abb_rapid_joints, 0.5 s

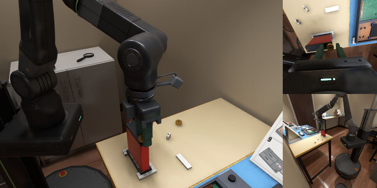R joints 27 32 85 0 63 131, 464 -275 139, 0 0 -100, 39 -92 0, 40. Torso joints 450. Base. Camera 472 -680 504, -2 86 -51, 100 0 -4
MoveAbsJ [26.5,31.9,85.2,0.0,62.8,130.8], vmax, fine, tool0;
g_MoveTo 40.4;
Set_torso [450.3];
Set_base [0.0,0.0,0.0];

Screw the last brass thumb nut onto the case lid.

MoveAbsJ [20.9,30.1,83.6,0.1,66.2,107.6], vmax, fine, tool0;
Set_base [-0.1,0.0,0.0];
